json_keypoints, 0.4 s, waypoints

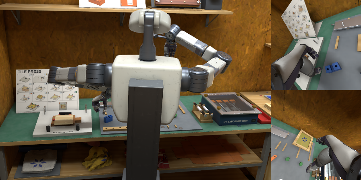R 612 -125 405, 0 0 -100, 100 0 0, 96, tips 15 -12 123, 21 106 124, 4 106 125, -13 107 122, -28 104 102. L 481 278 85, 0 1 -100, -55 -83 -1, 37, tips 15 -21 124, 23 -73 126, 7 -73 125, -10 -40 66, -22 -39 59. Base. Camera -1159 2 869, 93 3 -36, 5 -100 4
{"right": {"points": [611.7, -125.1, 525.4, 553.7, -125.1, 405.4, 669.7, -125.1, 405.3], "thumb": [15.0, -12.0, 123.1], "index": [21.1, 105.6, 124.2], "middle": [4.0, 106.3, 125.3], "ring": [-12.5, 106.7, 121.6], "little": [-28.1, 104.4, 102.2]}, "left": {"points": [480.4, 277.1, 205.2, 464.7, 254.0, 85.0, 496.3, 301.9, 85.4], "thumb": [14.7, -20.7, 124.0], "index": [23.5, -73.1, 125.5], "middle": [6.6, -73.3, 125.1], "ring": [-9.8, -40.1, 66.1], "little": [-21.7, -38.9, 59.2]}, "base": [0.0, 0.0, 0.000]}

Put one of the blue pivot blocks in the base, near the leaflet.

{"right": {"points": [611.6, -124.9, 525.4, 553.6, -124.9, 405.4, 669.6, -124.9, 405.4]}, "left": {"points": [488.9, 231.9, 186.1, 470.9, 210.0, 66.0, 508.3, 253.7, 66.2], "thumb": [14.8, -20.6, 124.1], "index": [23.4, -72.8, 125.5], "middle": [6.6, -73.4, 125.0], "ring": [-9.8, -40.2, 65.7], "little": [-21.3, -38.9, 58.4]}}
